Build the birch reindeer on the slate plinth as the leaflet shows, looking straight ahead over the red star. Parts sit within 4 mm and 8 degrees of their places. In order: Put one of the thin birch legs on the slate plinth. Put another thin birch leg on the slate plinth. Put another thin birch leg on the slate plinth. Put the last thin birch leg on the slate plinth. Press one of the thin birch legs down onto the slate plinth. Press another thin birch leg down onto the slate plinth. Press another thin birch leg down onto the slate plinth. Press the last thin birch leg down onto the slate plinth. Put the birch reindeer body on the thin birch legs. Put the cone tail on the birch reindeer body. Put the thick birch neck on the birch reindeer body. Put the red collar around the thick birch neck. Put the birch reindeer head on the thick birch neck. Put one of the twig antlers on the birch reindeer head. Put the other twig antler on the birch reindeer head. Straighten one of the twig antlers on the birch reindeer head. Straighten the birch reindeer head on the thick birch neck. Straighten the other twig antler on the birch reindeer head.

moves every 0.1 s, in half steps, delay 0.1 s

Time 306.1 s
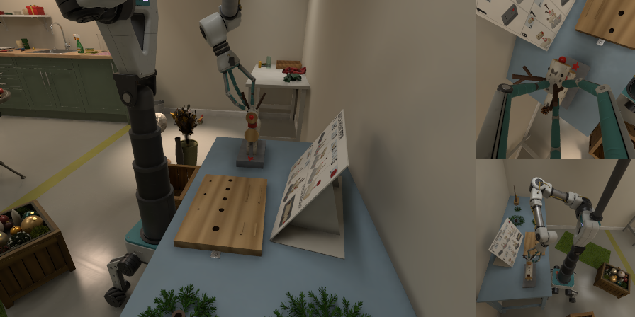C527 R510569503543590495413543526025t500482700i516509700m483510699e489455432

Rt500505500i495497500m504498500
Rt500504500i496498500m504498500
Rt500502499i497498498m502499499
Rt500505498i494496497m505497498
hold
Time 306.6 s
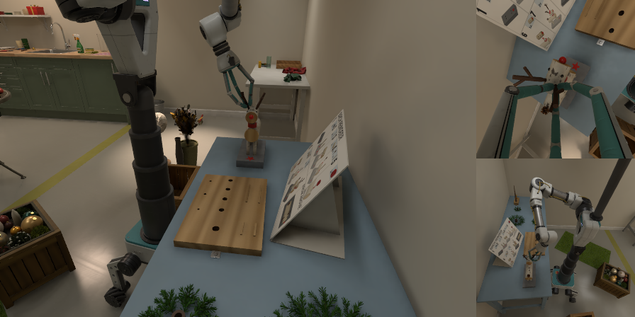C527 R510569503543590495413543526007t500490699i508505699m491505699e489455432

Ri495497499
hold
hold
R499500502497496501500
R499498502496492501500
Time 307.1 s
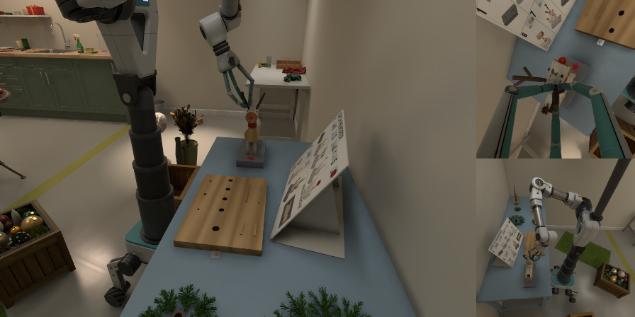C527 R510569503543590495413543526006t500491699i508505699m491505699e489455432

R499498502493486502500
R499498502491484501500
R499498504491484501500
R499498504491486501500
hold
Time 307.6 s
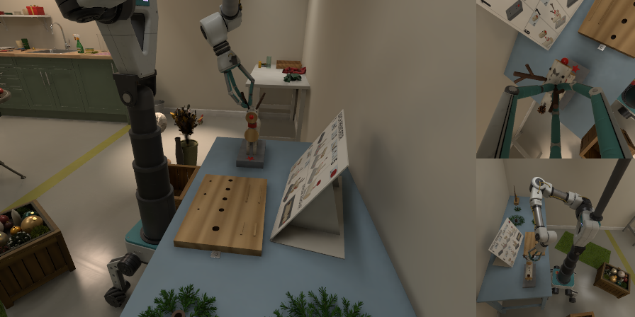C527 R511569503543590495411543515006t500491699i508505699m491505699e489455433

hold
R499500502500498500500
hold
hold
hold
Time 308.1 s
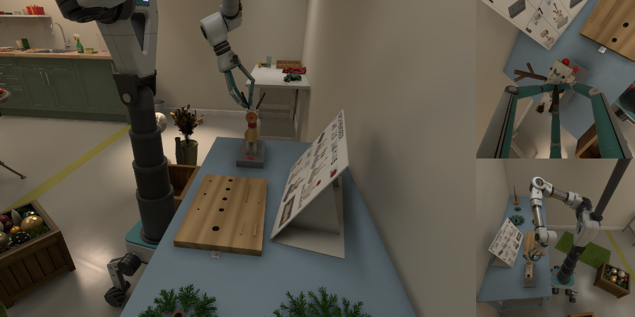C527 R511569503542590495410543512006t500491699i508505699m491505699e489454433

R497498503t500502500i498498499m502499500
Rt500501500i500500501m500500501
Rt500499500i501501500m499500500
Rt500498500i501501500m498501500
Rt500497499i502501499m498501499
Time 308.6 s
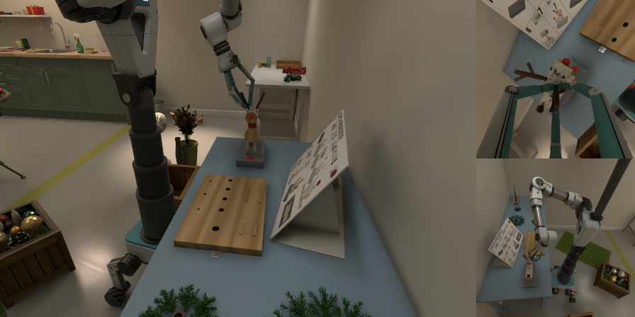C527 R510569503542590495410543512008t500490699i509506700m490506699e489454433

Rt500497500i503501500m497502500
Rt500492500i509505500m492504500
Rt500487501i512507500m488507501
Rt500488501
Rt500493500i506503500m495503500
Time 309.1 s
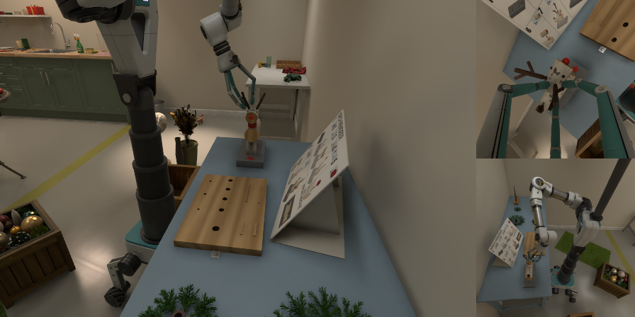C527 R510569503542590495410543512032t500478699i519512700m480511699e489454433

hold
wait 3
R489484503
R478468503
R467450504
R463442505e482458496
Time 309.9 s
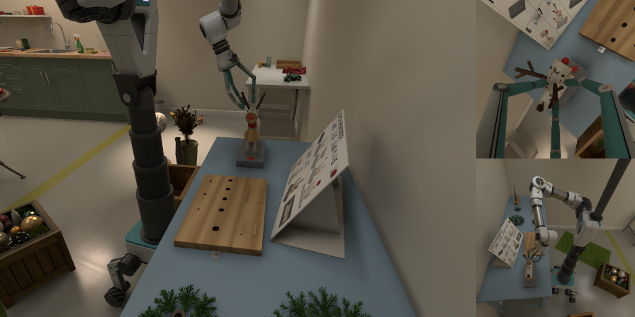C527 R509567503542590495410543512039t500474699i523513700m477513699e488453433

R460436506
R460434506
R465426506
R472418504
R482410503
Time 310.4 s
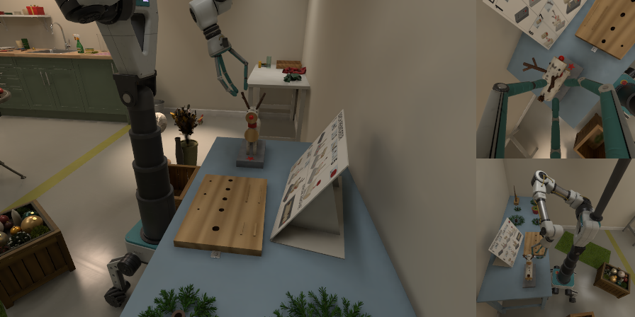C527 R502554504543590495410543512040t500474699i523513700m477513699e484444432

R491408503
R497418503e469458478
R499434504
R499458504
R499478504
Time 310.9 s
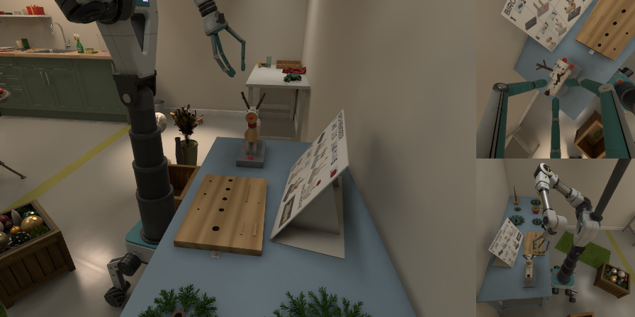C527 R500537503542590495410543512040t500474699i523513700m477513699e478435427

hold
hold
hold
hold
hold
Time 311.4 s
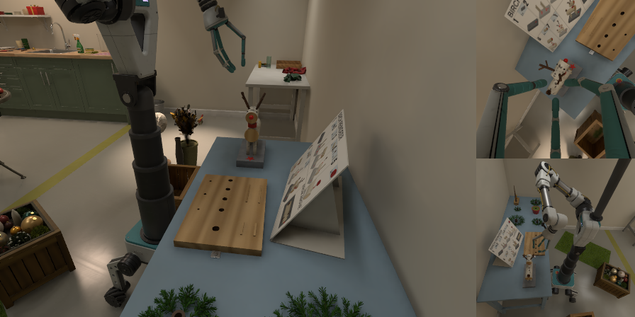C527 R500534504542590495410543512040t500474699i523513700m477513699e477434426

hold
hold
hold
hold
hold
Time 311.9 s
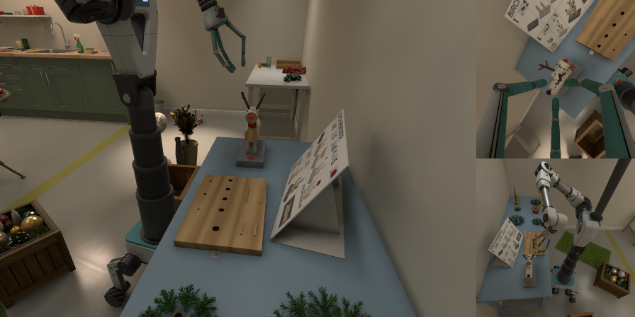C527 R500534504542590495410543512040t500474699i523513700m477513699e477434426

done
